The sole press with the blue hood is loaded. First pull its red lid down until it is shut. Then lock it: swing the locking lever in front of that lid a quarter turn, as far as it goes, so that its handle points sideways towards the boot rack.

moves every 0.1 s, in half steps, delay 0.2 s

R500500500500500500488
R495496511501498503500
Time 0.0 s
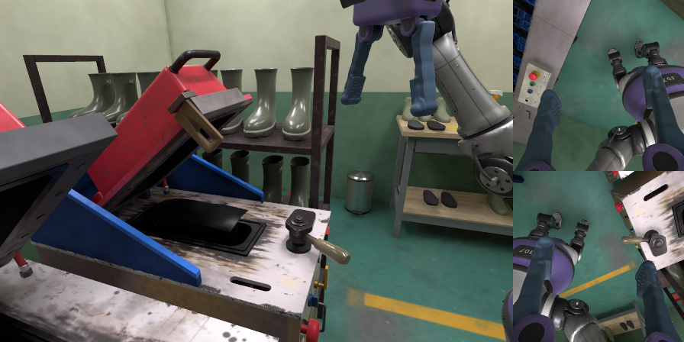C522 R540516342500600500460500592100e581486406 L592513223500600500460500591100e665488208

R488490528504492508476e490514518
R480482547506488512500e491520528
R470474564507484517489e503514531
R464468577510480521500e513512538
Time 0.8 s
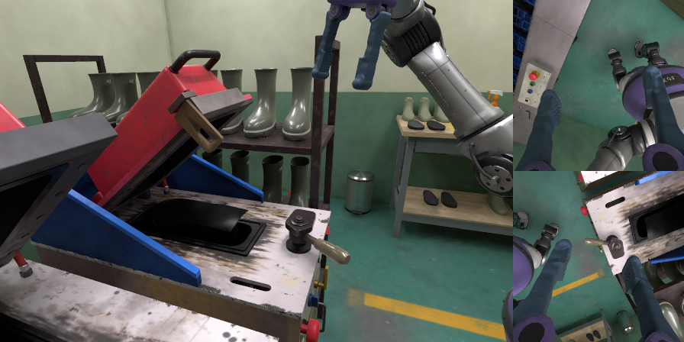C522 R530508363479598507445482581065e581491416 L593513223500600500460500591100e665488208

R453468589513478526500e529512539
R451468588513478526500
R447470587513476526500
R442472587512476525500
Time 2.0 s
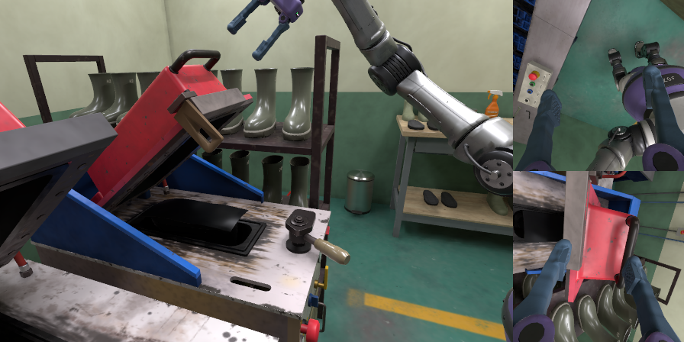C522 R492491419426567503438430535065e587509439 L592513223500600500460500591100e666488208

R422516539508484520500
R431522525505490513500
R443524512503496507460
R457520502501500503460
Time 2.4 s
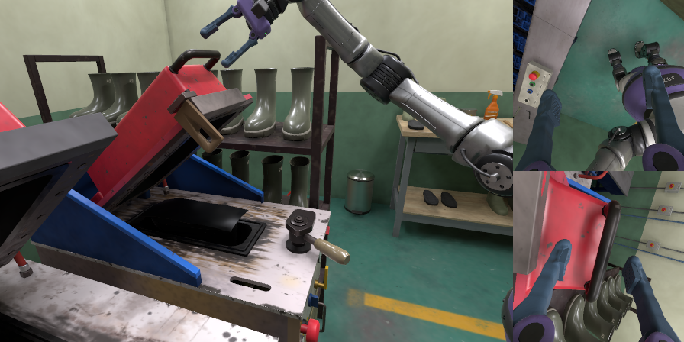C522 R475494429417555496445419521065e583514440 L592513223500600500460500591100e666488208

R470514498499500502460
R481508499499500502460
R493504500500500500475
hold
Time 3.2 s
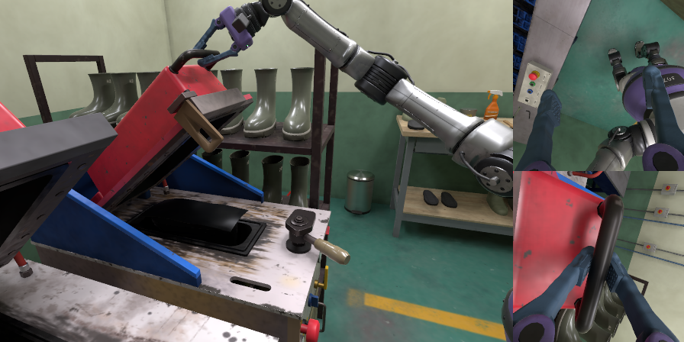C522 R466499430416554496447418520009e578514437 L592513223500600500460500591100e666488208

R556570475497500491500
R559582475497500491500
R559588475495498489500
R556592475496498488500
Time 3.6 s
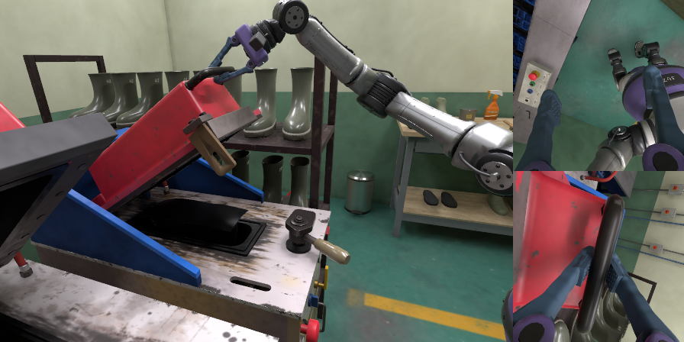C522 R476510426417556496444420522008e583525446 L592514223500600500460500591100e665488208

R553594476496500488500
R548598477495500489500
R545598477497500491500e503600502
R541602480498500489500e513596499
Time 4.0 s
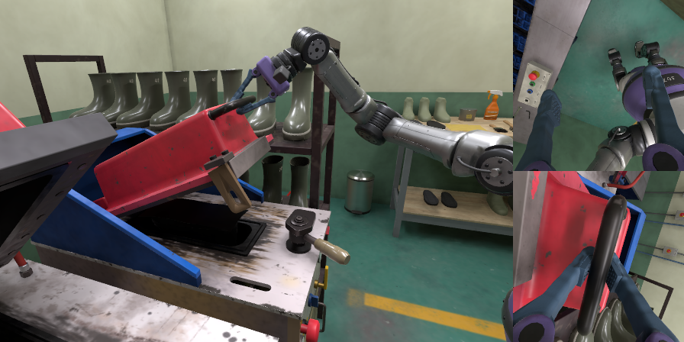C522 R489529421421561494440424524007e586545452 L593513223500600500460500591100e665488208

R538604480496500488500
R533606481496500488500
R530608482496500488500
R526606484497500491500
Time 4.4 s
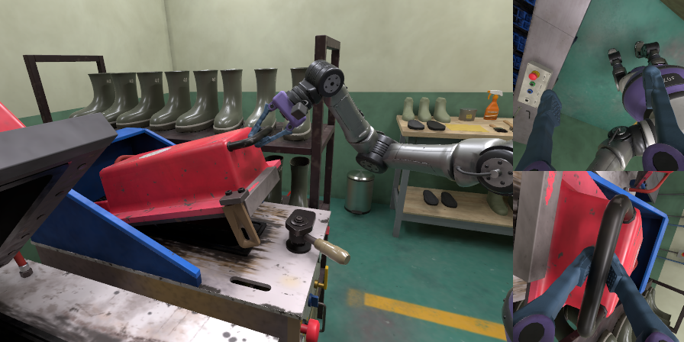C522 R498549417424565493436428525006e588567452 L593513223500600500460500591100e666487208

R522602486497500491500
R516592487497500491500
R512578489498500492500
R507562490497500493500
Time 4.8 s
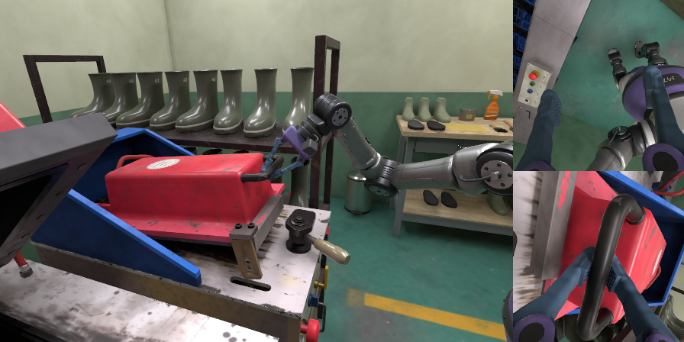C522 R505569415428569491432432527005e594586448 L593513223500600500460500591100e666488208

R503550492
R500536493498500496500
R499526494
R498520496
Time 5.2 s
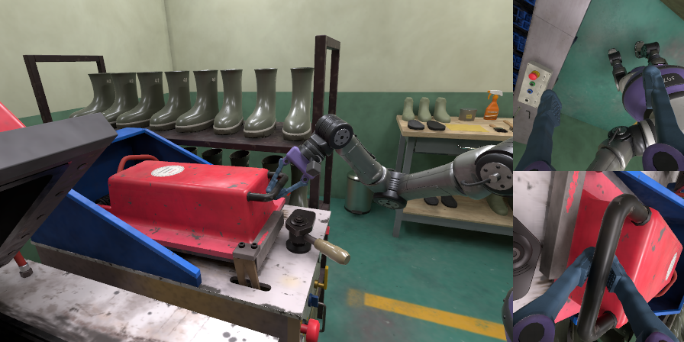C522 R507581414430570490430434527004e600594446 L593513223500600500460500591100e666488208

R498518496499500497500
R498518496
R498516496
R496514495499500497500
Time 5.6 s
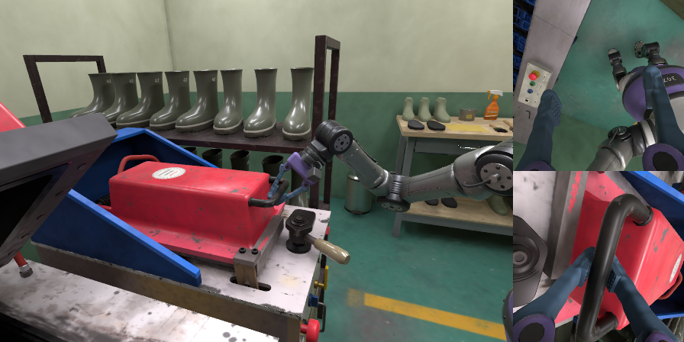C522 R508584414430571490430434527004e602597445 L593513223500600500460500591100e666488208

R496516495501500496536
hold
hold
R498506499498502499500
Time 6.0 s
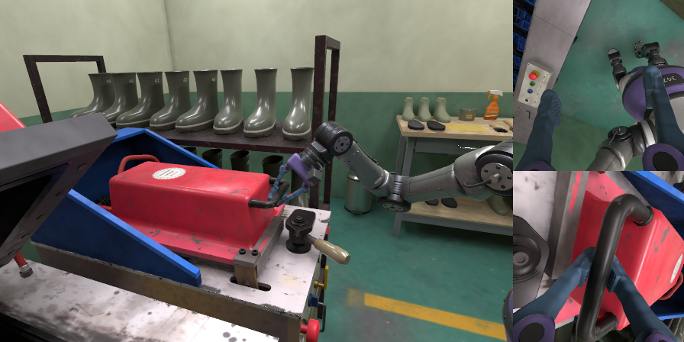C522 R508585414430571490429435527006e602597445 L593513223500600500460500591100e666487208

hold
hold
hold
hold
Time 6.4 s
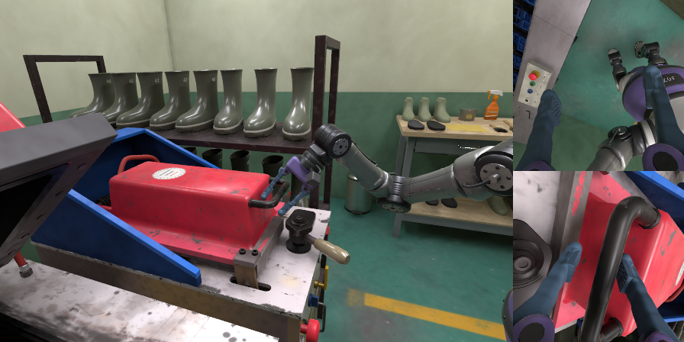C522 R508587413431572490429436528042e602597444 L593513223500600500460500591100e666488208

hold
hold
R516484499501500498500
R535468495501500496500
R549460478499502487500
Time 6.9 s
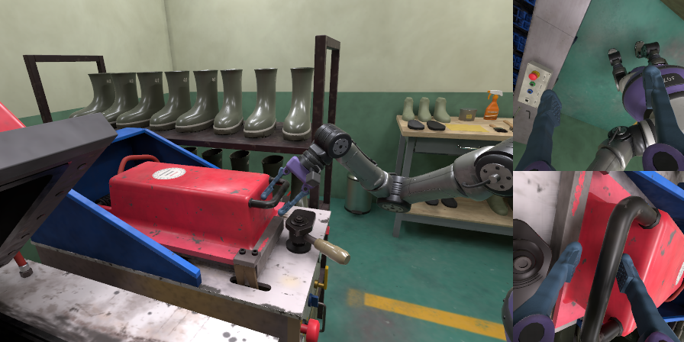C522 R508587413431572490429436528042e602597444 L593513223500600500460500591100e666488208

R554464457498502479460e471454521
R548484434498502474460e462440523
R542510415498504472460e459432520
R529534413498504472463
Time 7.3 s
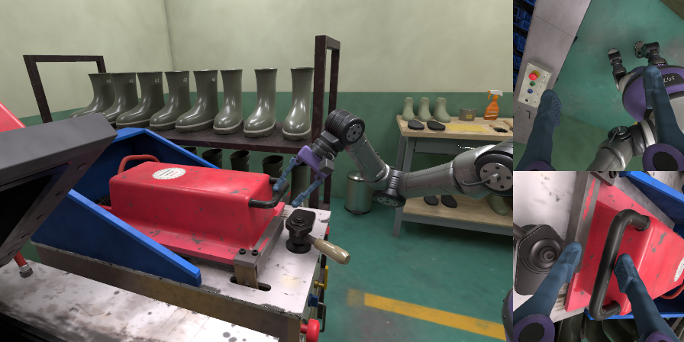C522 R517579408438578490424442529042e599592447 L592513223500600500460500591100e665488208

R521556417496504471500
R516572428496504471500
R515582440498502472500
R518590459497502473500
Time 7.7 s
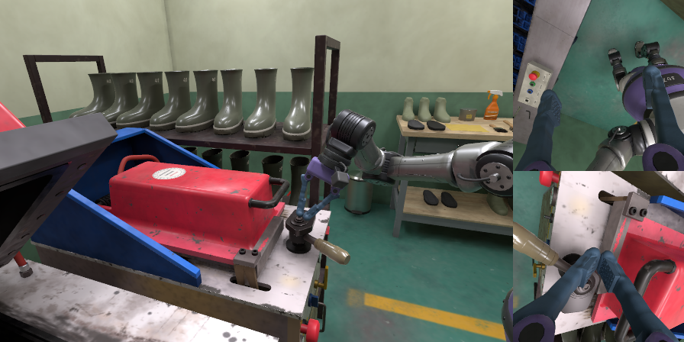C522 R524586390455589491414460532000e591576451 L592513223500600500460500591100e665488208

R525590481495504475500
R532572500495502482500
R537548516497500491500
R547524527
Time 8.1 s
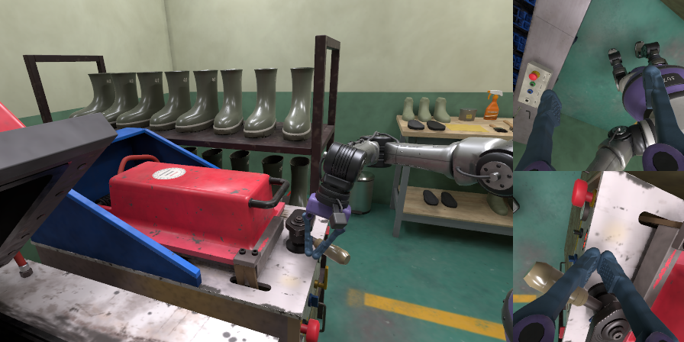C522 R529604381474596491409478535000e587565452 L592514223500600500460500591100e665488208

R554506535
R556502542
R556502549e580540500
R549502556e584512509
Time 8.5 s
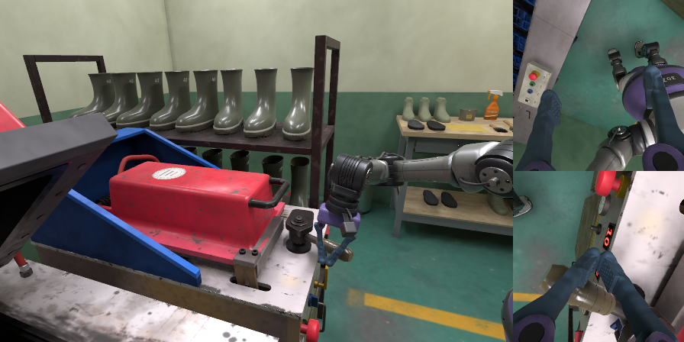C522 R538611386477597489408483536000e599583451 L592514223500600500460500591100e665488208

R543502561e584500509
R535502566e579510499
R525500569e567518491
R513500572
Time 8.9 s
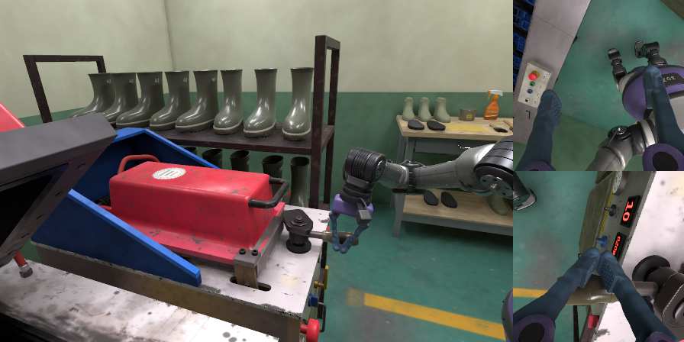C522 R549611398477597489408483536000e617589452 L592514223500600500460500591100e665488208

R503502573
R493502563
R490502546
R492502526
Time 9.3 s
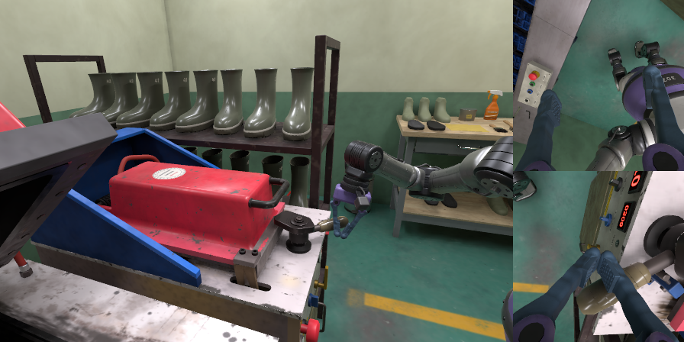C522 R553611413478597489408483535000e630593450 L593514223500600500460500591100e665488208

hold
R495500514
hold
R499498509
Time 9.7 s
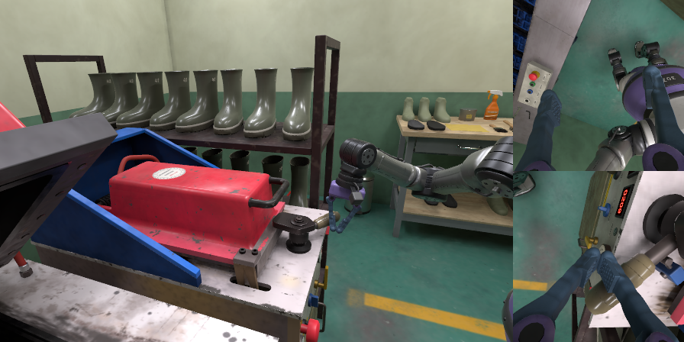C522 R551611418478597489408483534000e631593450 L593514222500600500460500591100e665488208

R511490491
R523476470500504500500
R528454459e490472515
R525434461500500500540e478458524
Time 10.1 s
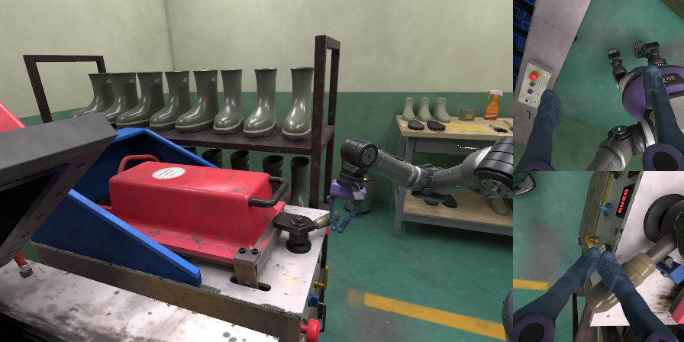C522 R553610418478597490408483535000e631593450 L592514223500600500460500591100e665488208

R519422472500500500540e466452525
R514416480498500499540e457448524
R510414485498500499540e450454519
R506418487498500499540e445460513
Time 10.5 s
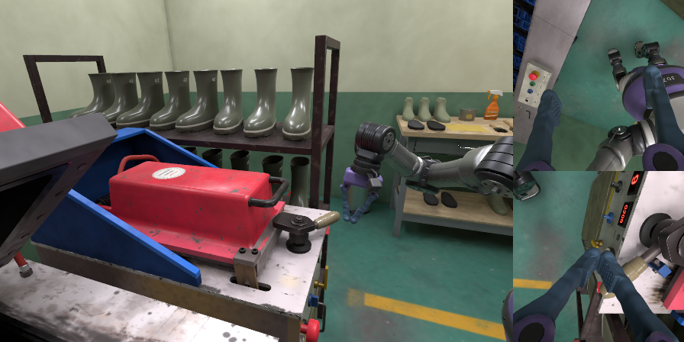C522 R558597410477597491408482536001e627586454 L593514223500600500460500591100e665488208

R504432491500498500540e458460512
R502450494500498500540e475458512
R501474498498500499519e493472507
Re499490502
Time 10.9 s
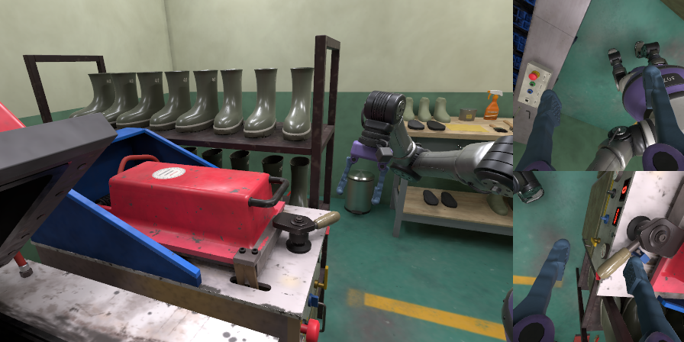C522 R560579408477597490408482536081e617576457 L592514223500600500460500591100e666488208

hold
hold
hold
hold
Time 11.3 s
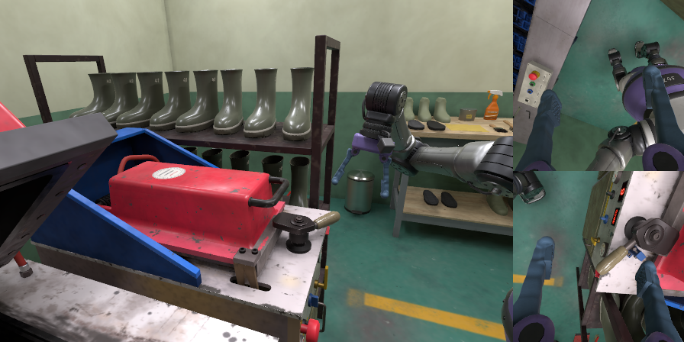C522 R560576408478597490408483536100e616573458 L592514223500600500460500591100e665488208

hold
hold
hold
hold
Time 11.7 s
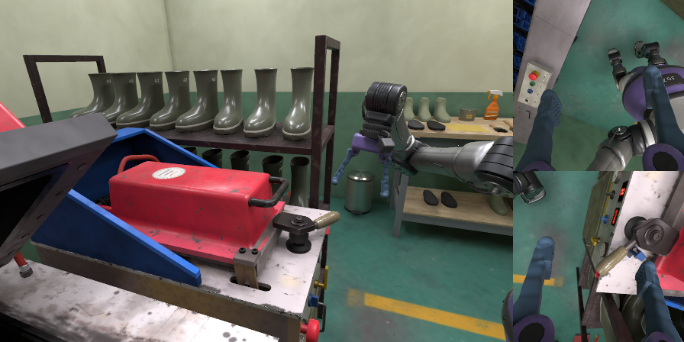C522 R560576408478597490408483536100e616573458 L592513223500600500460500591100e665488208

hold
hold
hold
hold
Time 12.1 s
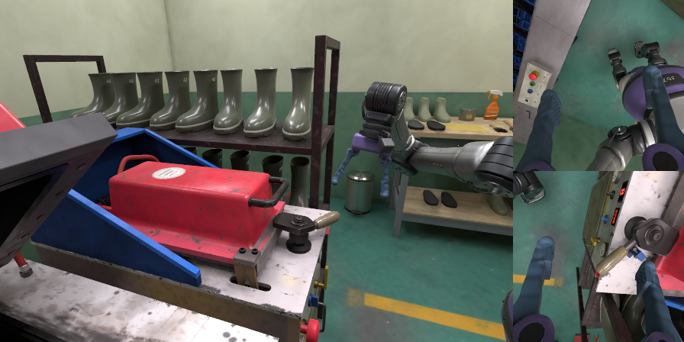C522 R560576408478597490408483536100e616573458 L592513223500600500460500591100e665488208

hold
hold
hold
hold
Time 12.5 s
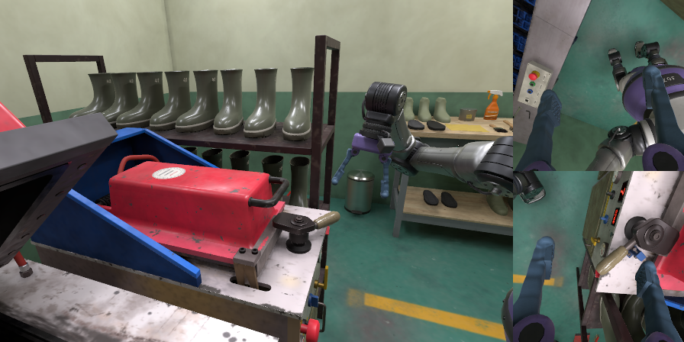C522 R560576408478597490408483536100e616573458 L592513223500600500460500591100e665488208

done
